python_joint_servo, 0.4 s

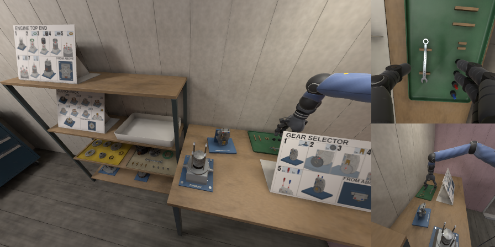R joints 112 47 -122 91 -74 14 127, 823 -418 897, 0 1 -100, 100 8 1, 91, tips 0 -56 180, 15 57 181, -15 57 181. Torso joints 623. Base. Camera 140 16 1452, 76 22 -62, 27 -96 -1
arm.servo_j([1.954, 0.822, -2.130, 1.596, -1.283, 0.246, 2.225])
arm.gripper.move(0.091)
arm.move_thumb(0.000, -0.056, 0.180)
arm.move_index(0.015, 0.057, 0.181)
arm.move_middle(-0.015, 0.057, 0.181)
torso.move(0.623)
base.move(0.000, 0.000, 0.000)

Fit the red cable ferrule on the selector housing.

arm.gripper.move(0.152)
arm.move_thumb(0.000, -0.092, 0.177)
arm.move_index(0.015, 0.091, 0.178)
arm.move_middle(-0.015, 0.090, 0.178)
